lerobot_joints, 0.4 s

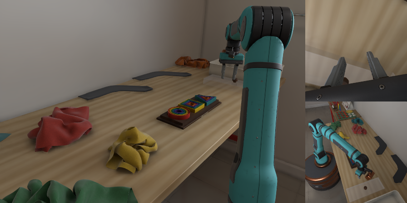R joints 81 18 84 0 78 -5, 185 -765 90, 0 1 -100, 97 24 0, 46. Camera 161 527 462, 29 -87 -39, -94 -33 3
{"j1.pos": 80.8, "j2.pos": 18.1, "j3.pos": 84.3, "j4.pos": 0.2, "j5.pos": 77.7, "j6.pos": -4.6, "grip.pos": 41}

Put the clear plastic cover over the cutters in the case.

{"j1.pos": 83.9, "j2.pos": 26.8, "j3.pos": 71.9, "j4.pos": 0.3, "j5.pos": 81.2, "j6.pos": 4.2, "grip.pos": 41}
